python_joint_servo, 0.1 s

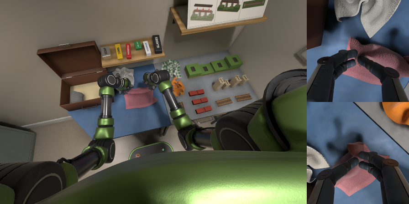R joints -10 3 101 22 -63 141, 560 -101 89, 16 0 -99, -71 -70 -11, 0, tips 0 -7 141, 12 10 145, -12 8 144. L joints -12 9 95 35 -79 111, 561 64 89, 16 0 -99, 21 -98 3, 0, tips 0 8 141, 12 -9 144, -12 -10 144. Torso joints 686. Base. Camera 92 -14 869, 40 -10 -91, -24 -97 0
right.servo_j([-0.177, 0.051, 1.766, 0.392, -1.091, 2.460])
right.gripper.move(0.000)
right.move_thumb(0.000, -0.007, 0.141)
right.move_index(0.012, 0.010, 0.145)
right.move_middle(-0.012, 0.008, 0.144)
left.servo_j([-0.201, 0.156, 1.654, 0.615, -1.377, 1.939])
left.gripper.move(0.000)
left.move_thumb(0.000, 0.008, 0.141)
left.move_index(0.012, -0.009, 0.144)
left.move_middle(-0.012, -0.010, 0.144)
torso.move(0.686)
base.move(0.000, 0.000, 0.000)

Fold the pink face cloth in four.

right.servo_j([-0.179, 0.043, 1.779, 0.390, -1.095, 2.463])
right.move_thumb(0.000, 0.011, 0.132)
right.move_index(0.012, -0.007, 0.136)
right.move_middle(-0.012, -0.006, 0.137)
left.servo_j([-0.202, 0.152, 1.663, 0.617, -1.386, 1.936])
left.move_thumb(0.000, -0.010, 0.131)
left.move_index(0.012, 0.006, 0.137)
left.move_middle(-0.012, 0.005, 0.138)
